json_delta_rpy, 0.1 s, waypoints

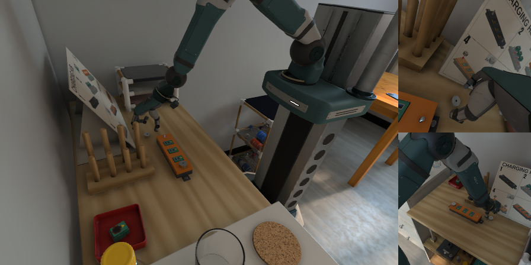R 617 -132 819, 0 0 -100, 97 -26 0, 40, tips 15 9 124, 15 84 125, 6 43 74. Camera 727 548 1298, -36 -73 -58, -92 39 8

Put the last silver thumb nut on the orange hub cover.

{"arm": {"position": {"x": -0.1, "y": -1.0, "z": -0.4}, "rotation": {"roll": -0.1, "pitch": -0.5, "yaw": 0.2}, "grip": 0.42, "thumb": {"thumb_x": 0.1, "thumb_y": -0.3, "thumb_z": -0.2}, "index": {"index_x": 0.0, "index_y": 1.1, "index_z": 0.0}, "middle": {"middle_x": -0.1, "middle_y": 0.1, "middle_z": -0.7}}}
